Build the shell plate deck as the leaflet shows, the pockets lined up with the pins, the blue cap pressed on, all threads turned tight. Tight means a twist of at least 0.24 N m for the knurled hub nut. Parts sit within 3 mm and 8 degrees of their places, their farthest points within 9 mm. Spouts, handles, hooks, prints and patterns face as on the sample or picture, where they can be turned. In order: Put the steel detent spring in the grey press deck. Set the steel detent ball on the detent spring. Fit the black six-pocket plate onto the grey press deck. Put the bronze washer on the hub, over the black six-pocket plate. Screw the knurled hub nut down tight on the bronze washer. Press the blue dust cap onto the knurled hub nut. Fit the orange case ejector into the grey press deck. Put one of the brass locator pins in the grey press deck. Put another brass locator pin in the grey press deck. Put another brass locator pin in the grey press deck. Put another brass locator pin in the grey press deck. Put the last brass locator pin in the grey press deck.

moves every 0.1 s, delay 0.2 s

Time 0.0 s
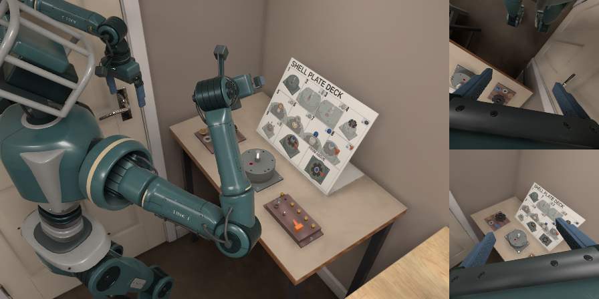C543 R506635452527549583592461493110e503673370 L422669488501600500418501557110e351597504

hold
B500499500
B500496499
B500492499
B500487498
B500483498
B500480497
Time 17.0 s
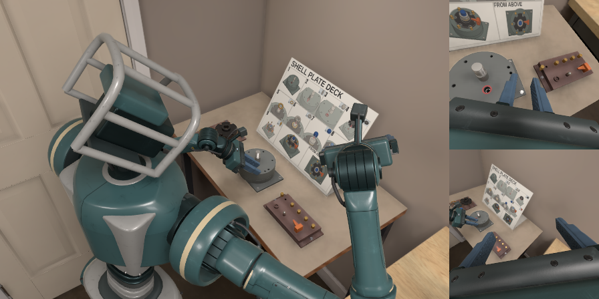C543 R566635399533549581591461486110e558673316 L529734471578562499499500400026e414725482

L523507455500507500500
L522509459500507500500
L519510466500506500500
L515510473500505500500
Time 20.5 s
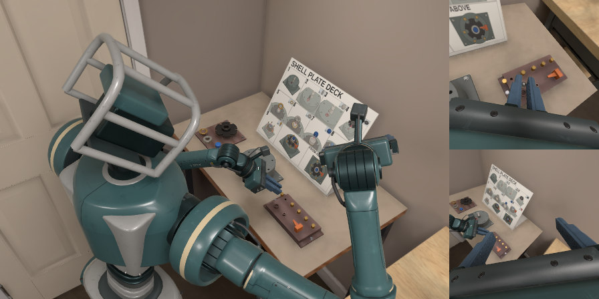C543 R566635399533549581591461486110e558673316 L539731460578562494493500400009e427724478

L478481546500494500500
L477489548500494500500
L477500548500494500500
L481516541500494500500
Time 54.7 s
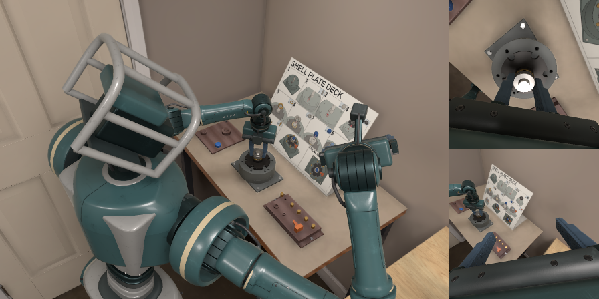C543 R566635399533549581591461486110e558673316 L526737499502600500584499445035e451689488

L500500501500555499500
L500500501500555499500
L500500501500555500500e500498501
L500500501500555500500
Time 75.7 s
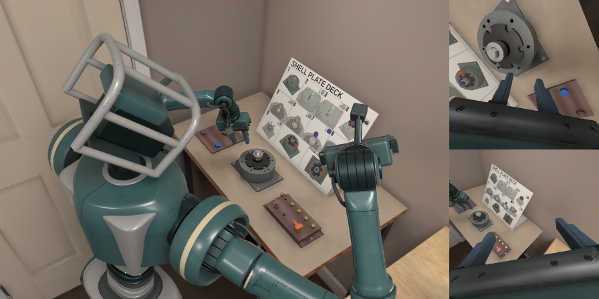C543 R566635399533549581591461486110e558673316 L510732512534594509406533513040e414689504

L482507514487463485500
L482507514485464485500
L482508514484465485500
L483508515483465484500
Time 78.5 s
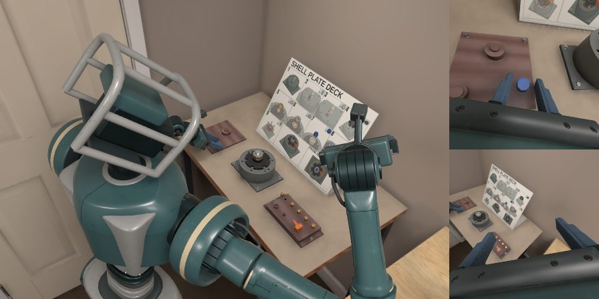C543 R566635399533549581591461486110e558673316 L491754534574562527535500406039e382712490

hold
hold
hold
hold
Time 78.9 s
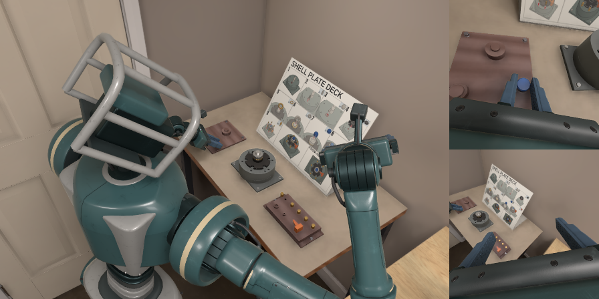C543 R566635399533549581591461486110e558673316 L491753534573562528536499407023e382712490

hold
L500497500
L501492499
L506484494501501500500
L513478488500502500500
L522474480500502500500
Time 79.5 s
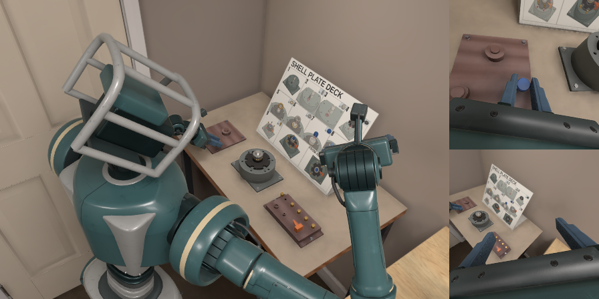C543 R566635399533549581591461486110e558673316 L492750533574562528535500406023e382712490

L528473474500503500500
L531474471500503500500
L533475469500503500500
L534477468
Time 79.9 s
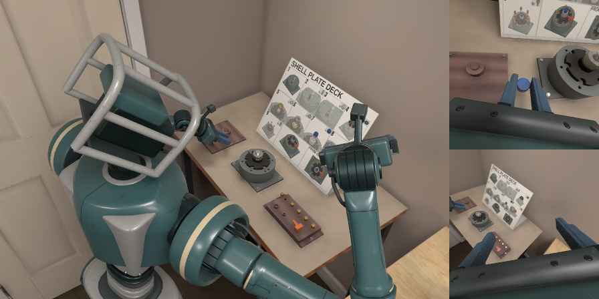C543 R566635399533549581591461486110e558673316 L503738522575562525531500405023e389713492

L534479468500502500500
L533482470500503500500
L531486472500503500500
L525492476
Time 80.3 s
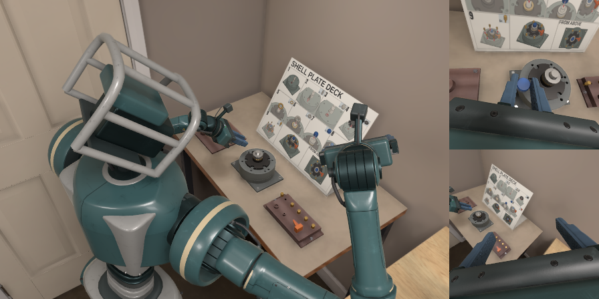C543 R566635399533549581591461486110e558673316 L518729508575562522528500404023e404715492

L520496481500501499500
L513501488
L506504494500501500500
L502503498
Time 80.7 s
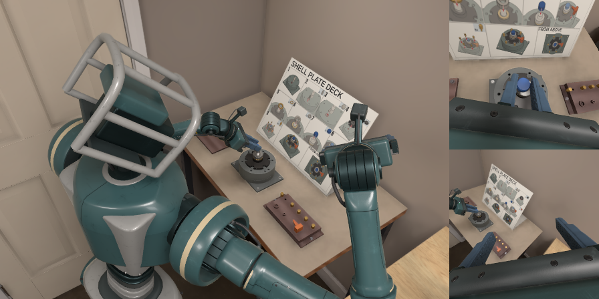C543 R566635399533549581591461486110e558673316 L527727500576561521526500404023e414716490

hold
hold
L500502500
L500505501
L500508501
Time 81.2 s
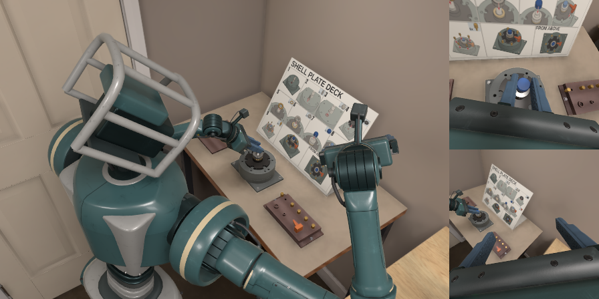C543 R566635399533549581591461486110e558673316 L528728500576562520525500403023e414717490

L500508500
L500507500
L500505500
L500502500
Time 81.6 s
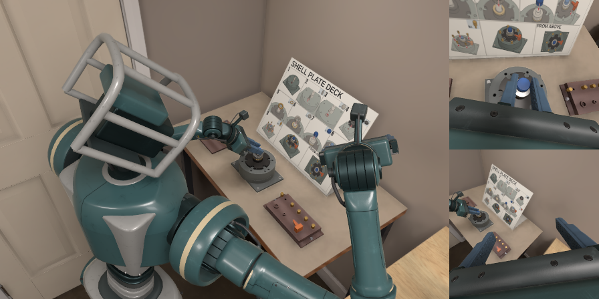C543 R566635399533549581591461486110e558673316 L528731500576562520525500403023e413718489

hold
hold
L500506500
L500509500
L500511500
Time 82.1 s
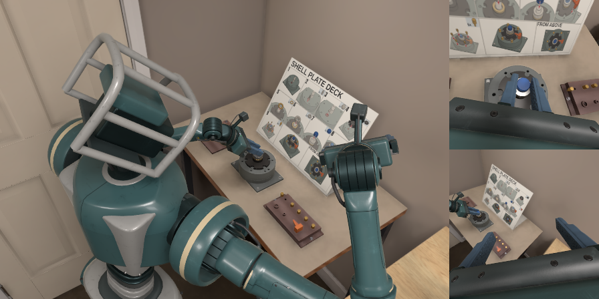C543 R566635398533549581591461486110e558673316 L528731500577561520525500403023e413718489

L500514500499500502500
hold
hold
hold
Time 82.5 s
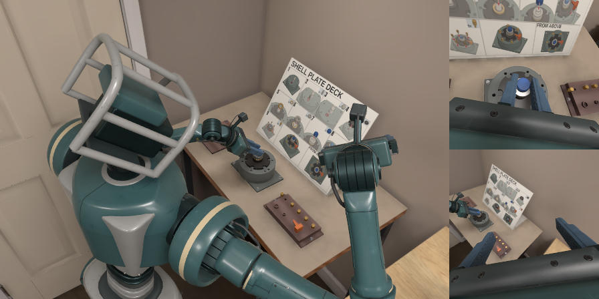C543 R566635398533549581591461486110e558673317 L528731500578560520525500403023e413718488

L501509501
L501505501
L501501501
L501498500
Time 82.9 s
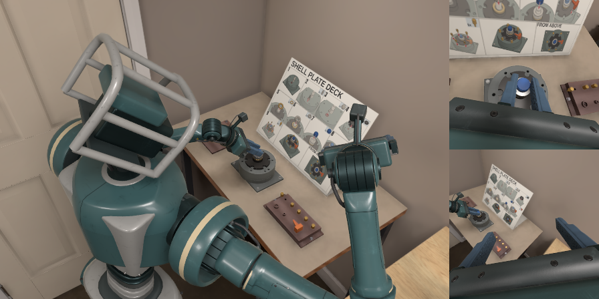C543 R566635398533549581591461486110e558673316 L528732500577561520525499403023e413718489

L501497500
hold
hold
L501497500500500499510
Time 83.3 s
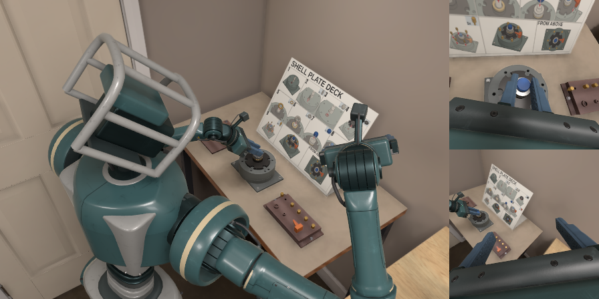C543 R566635399533549581591461486110e558673316 L528732500576562520526499403023e414718489

L501497500500500499508
hold
hold
L498499500
L496493500
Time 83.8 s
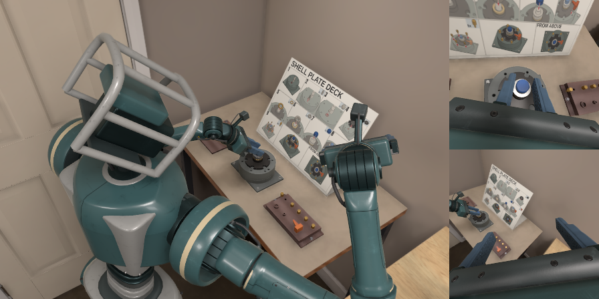C543 R566635399533549581591461486110e558673316 L528730500576562520525499403031e414718489

L497489493500503500510
L501489482500509500500
L508493469500516500500
L516498457500522500500
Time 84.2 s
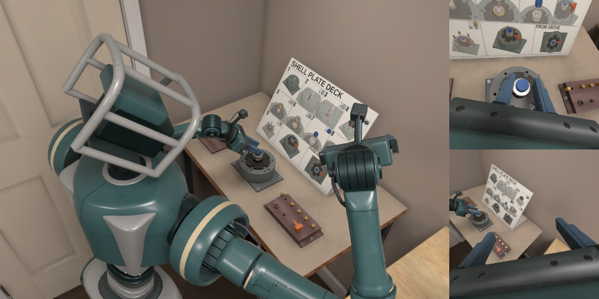C543 R566635399533549581591461486110e558673316 L527727497577562517522499402041e413716490

L521503449500525500500
L522505447500526499500
L522507446499527499500
L521509446499527500500
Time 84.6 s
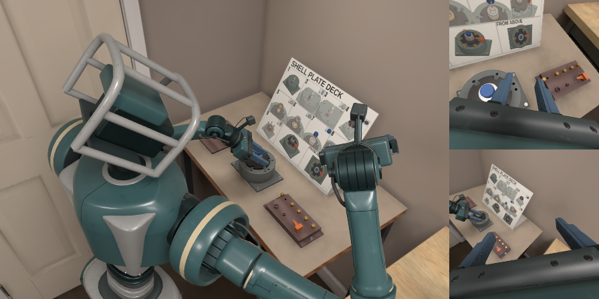C543 R566635399533549581591461486110e558673316 L534727478578562491489500401041e421715490

L521510447500527500500
L521512449500527499500
L520514451500526499500
L518515454500525499500
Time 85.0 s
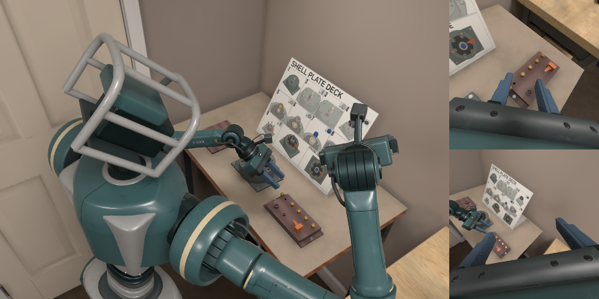C543 R566635399533549581591461486110e558673316 L545732452566561457446500416041e436713485

L515515460500523499500
L512515469500518499500
L508513479500513500500
L504510488500508500500
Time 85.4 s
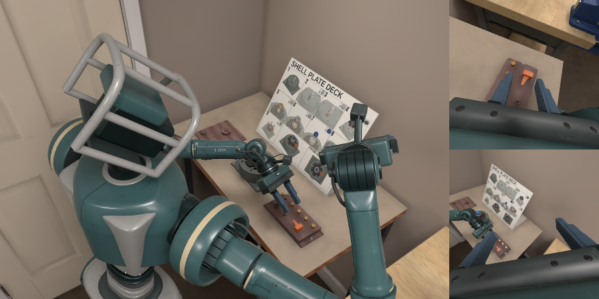C543 R566635399533549581591461486110e558673316 L552738436551561439423500436041e451711474

L502506495500504500500
hold
L500501500
hold
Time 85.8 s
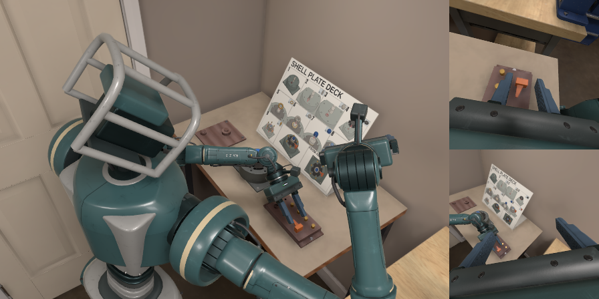C543 R566635399533549581591461486110e558673316 L554742431544561434416500445041e455710471

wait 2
L502505498
L503510496
L504514494
L504514495
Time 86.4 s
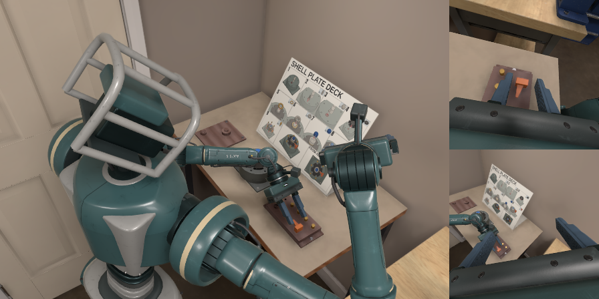C543 R566635399533549581591461486110e558673316 L554744430544561434417500445041e455711469

L503510496
L502507498501500500500
hold
hold
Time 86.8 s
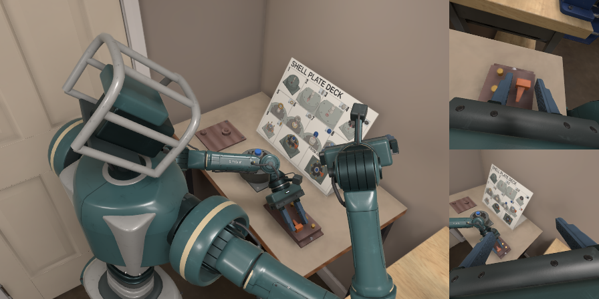C543 R566635399533549581591461486110e558673316 L556749429544561434417500445041e457711466

L500500500500500500460
hold
hold
hold
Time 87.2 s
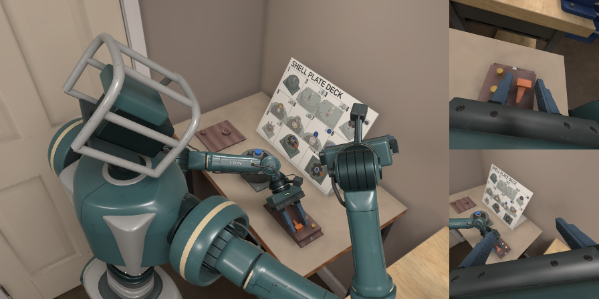C543 R566635399533549581591461486110e558673316 L556750428544562434416501445033e457711466

hold
hold
L500499499
L500497500
L500494500
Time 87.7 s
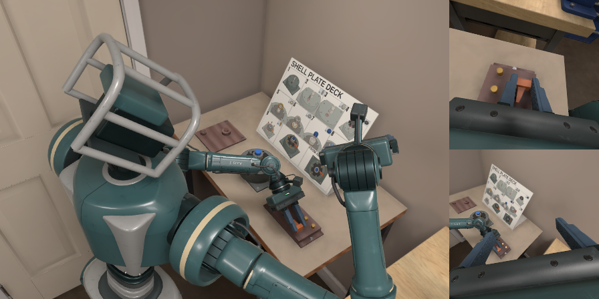C543 R566635399533549581591461486110e558673316 L556749428544562434416501445025e457711466

L500489500
L500486502
L497483509
L494481518
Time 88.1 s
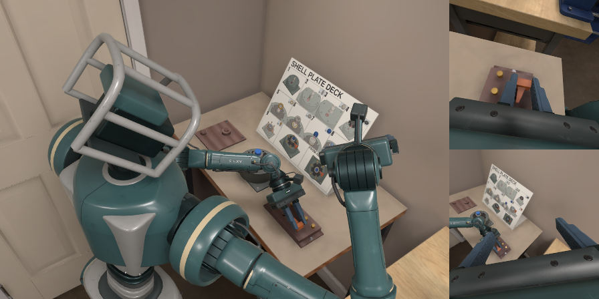C543 R566635399533549581591461486110e558673316 L556744429544562434416501445025e457710468

L489482530
L486484539
L484485544
L484487545
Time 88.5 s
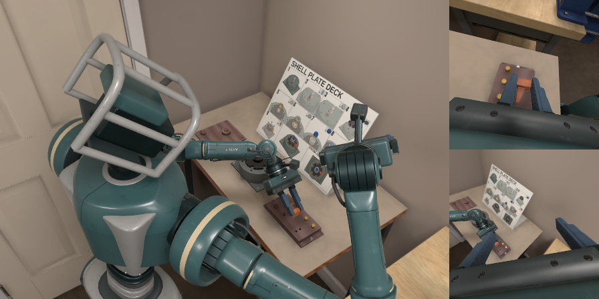C543 R566635399533549581591461486110e558673316 L550737443544562435417501445025e452708476

L484489545
L483492545
L483493546
L484495545
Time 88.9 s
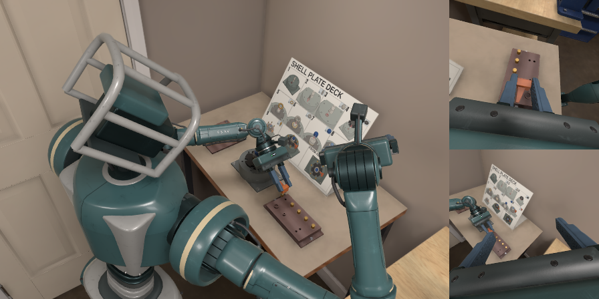C543 R566635399533549581591461486110e558673316 L544732461544562435417501445025e446704484

L485498543
L486502539
L489506530
L492508522
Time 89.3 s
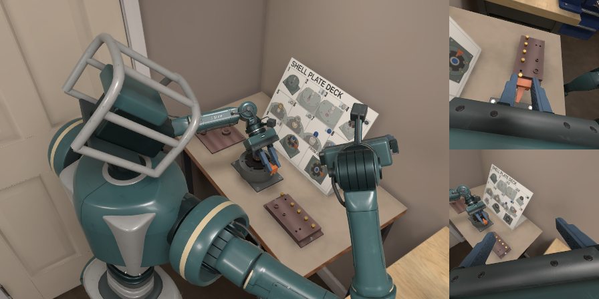C543 R566635399533549581591461486110e558673316 L536732481544562435416501445025e443700489

L496509513500500500500
L498508506
L499505501
hold
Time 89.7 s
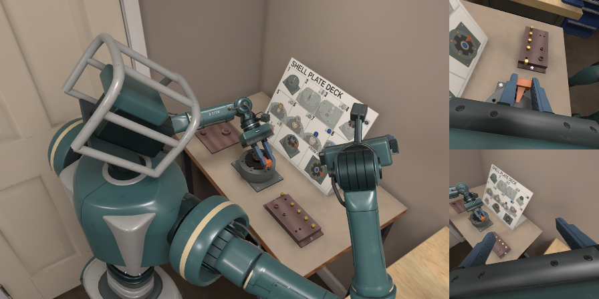C543 R566635399533549581591461486110e558673316 L535735486544562434416501445025e443699489

hold
hold
L500502500
L500505500
L501508500
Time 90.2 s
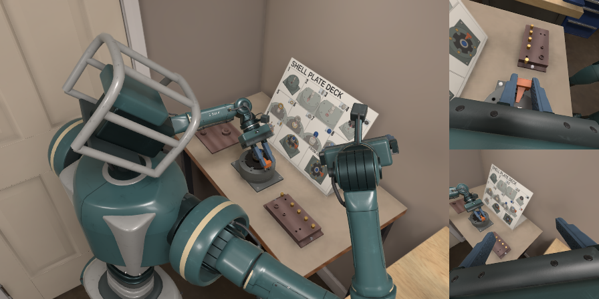C543 R566635399533549581591461486110e558673316 L535736486544562435416501445025e443700489

L501510500
L500509500
L500506500
L500503500
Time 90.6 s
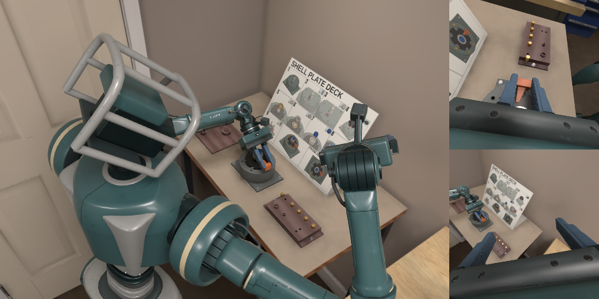C543 R566635399533549581591461486110e558673316 L535740486543562435416501445025e444701488

hold
hold
hold
L500500500500500500510
L500500500500500500508
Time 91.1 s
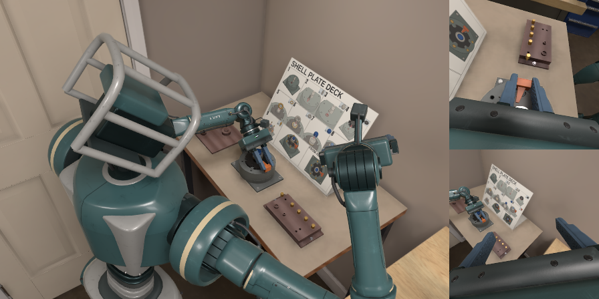C543 R566635399533549581591461486110e558673316 L535740486543562435416501445025e444701488

hold
hold
L499495502
L497487506
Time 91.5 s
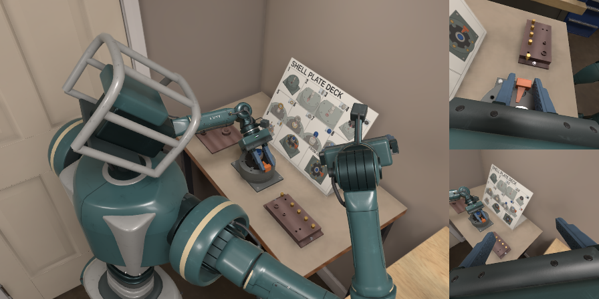C543 R566635399533549581591461486110e558673316 L535740486543562435416501445033e444701488

L497480504500495500494
L499478497500487502500
L502482488500479503500e467516509
L507490474501473504500e468519504
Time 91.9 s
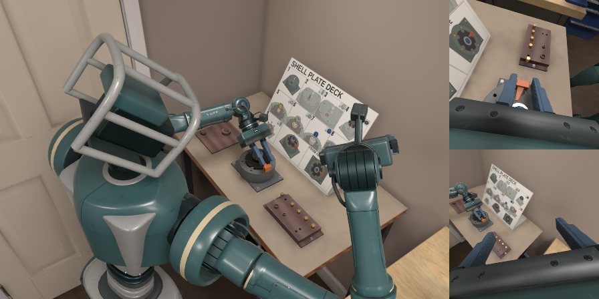C543 R566635399533549581591461486110e558673316 L534733487549563439422500438027e438701492

L511499465501469504500
L514507463500468504500
L515515465499467504500
L515520473500470503500e508518484
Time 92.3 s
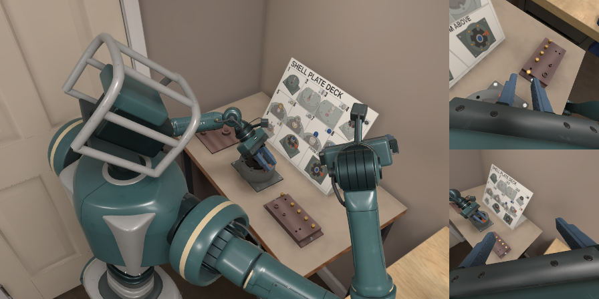C543 R566635399533549581591461486110e558673316 L538732474567566466456497410027e427708492

L514522483500475503500
L510519493500481502500
L506514499500488501500
L503508501500494501500
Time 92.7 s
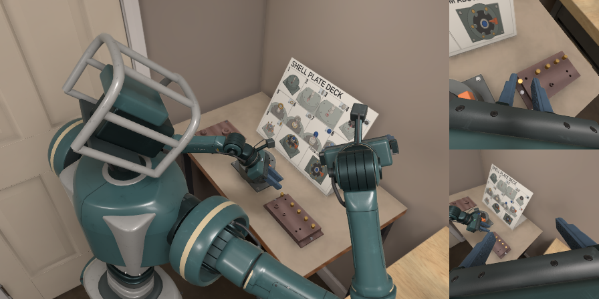C543 R566635399533549581591461486110e558673316 L544740465572569491492495400027e432715485

hold
L500500501500499500500
hold
L500500500
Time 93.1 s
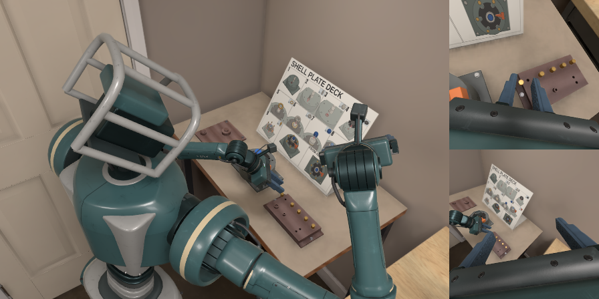C543 R566635399533549581591461486110e558673316 L545742465572569495498495400027e432716483

L501504500500498500500
L503510500500494500500
L505514500500491500500
L506515500500490501500
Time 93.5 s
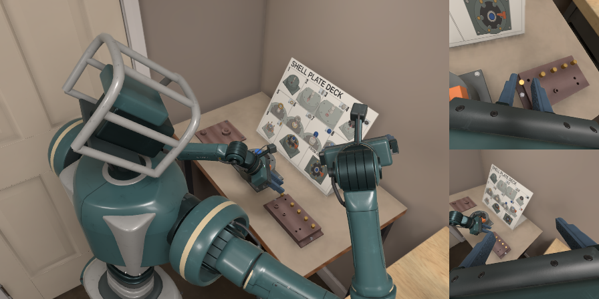C543 R566635399533549581591461486110e558673316 L546745465572569499504494400027e433718482

L505513501500492501500
L503508501500495500500
L501504500500497500500
L501501500
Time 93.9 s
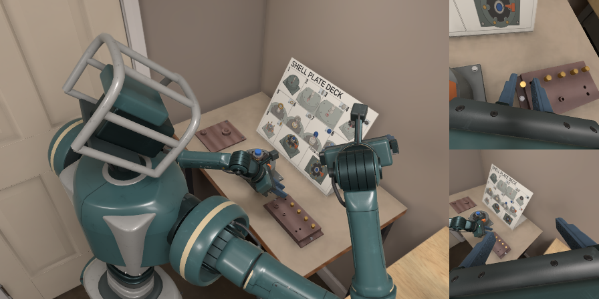C543 R566635399533549581591461486110e558673316 L547750466572570506514494401027e435721478

hold
L500500500500500500473
hold
hold
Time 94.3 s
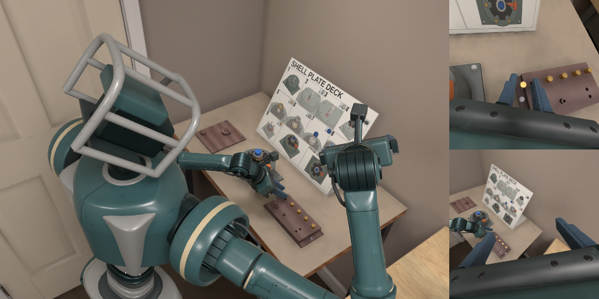C543 R566635399533549581591461486110e558673316 L548750466572570507515494401024e435721477

hold
hold
L500498501
L500495501
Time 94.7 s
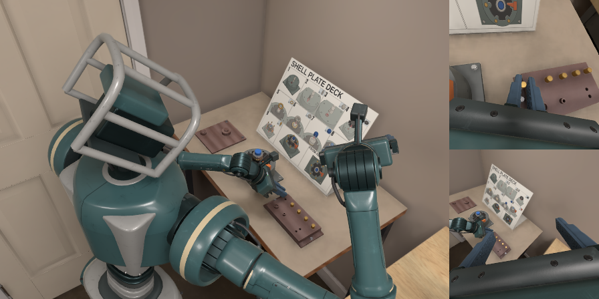C543 R566635399533549581591461486110e558673316 L548750466572570507515494401011e435721477

L500491500
L500487500
L498480505
L496473513501501501500
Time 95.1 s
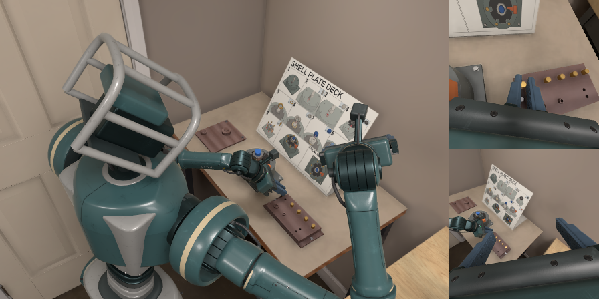C543 R566635399533549581591461486110e558673316 L547745466572570507515494401011e436720478

L493470524501503501500
L490471535501503501500
L488474542501503500500
L488478545501503500500
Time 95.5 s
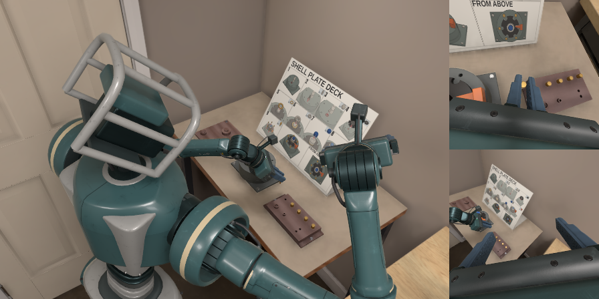C543 R566635399533549581591461486110e558673316 L544734476571570506512496401011e434714485

L488483547501503501500
L487488549501502501500
L487497547501502501500
L488507543501502500500
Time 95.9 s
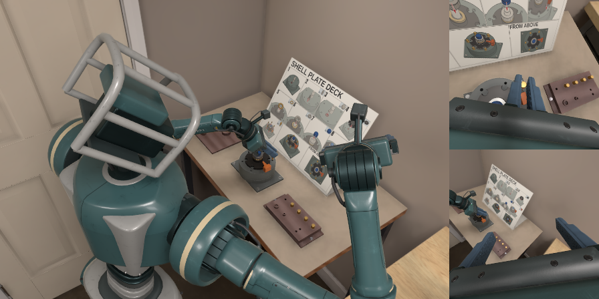C543 R566635399533549581591461486110e558673316 L538726499570571504508498400011e427706493

L491515532501502500500
L494521520501502500500
L497519509501501500500
L499514503
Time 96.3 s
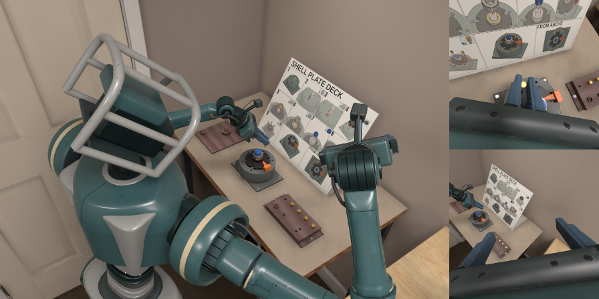C543 R566635399533549581591461486110e558673316 L534732511570571503505500400011e423706495

L500508501501500501500
hold
hold
L500502499
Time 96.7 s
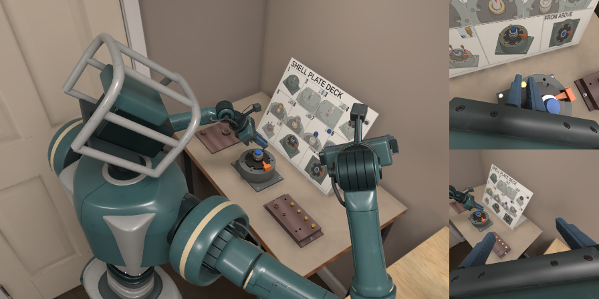C543 R566635399533549581591461486110e558673316 L534735512570571504505501400011e423707495

L499504499499500500500
L499507500
L500508500
L500507499
